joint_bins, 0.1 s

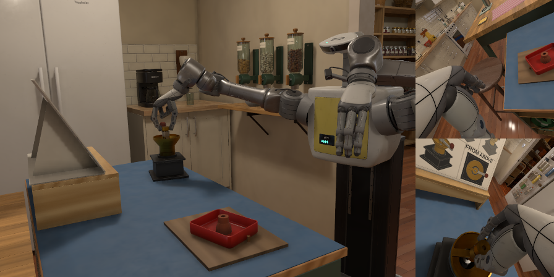R joints 79 89 -63 121 70 -98 97, 596 -442 190, 0 0 -100, 66 -75 0, 24, tips 15 30 134, 26 69 135, 6 70 135, -11 46 60. L joints 82 78 -53 135 76 -100 92, 559 272 212, 0 0 -100, -94 -35 0, 104, tips 9 10 133, 25 -112 135, 6 -113 135, -11 -113 131. Torso joints 536. Base. Camera 1326 688 390, -63 -76 -18, -77 64 -4

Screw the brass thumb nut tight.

136 119 121 121 134 106 160 21 128 128 128 128 128 128 128 128 128 128 128 128 128 128 128 128 128 128 128 255 128 128 128 128 128 128 128 128 128 128 128 128 128 128 128 128
